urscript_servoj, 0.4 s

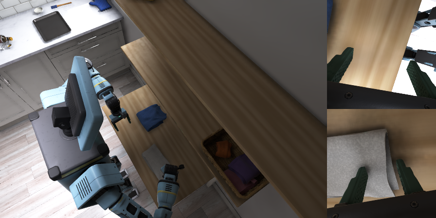R joints 39 59 -60 112 61 -76 40, 333 -296 822, -2 10 -99, 12 -99 -11, 49. L joints 80 57 -108 137 60 -54 1, 248 147 903, 1 -37 -93, -100 -9 3, 90. Torso joints 516. Base. Camera 158 -553 2236, 26 43 -87, 85 -53 -1
servoj([0.6800, 1.0311, -1.0431, 1.9561, 1.0654, -1.3229, 0.7039]) # right
rq_move(142) # right
servoj([1.3992, 0.9889, -1.8876, 2.3892, 1.0471, -0.9477, 0.0129]) # left
rq_move(46) # left
set_torso([0.516])
set_base([0.000, 0.000, 0.0000])

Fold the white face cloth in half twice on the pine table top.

servoj([0.6746, 1.0244, -1.0469, 1.9433, 1.0582, -1.3128, 0.6983]) # right
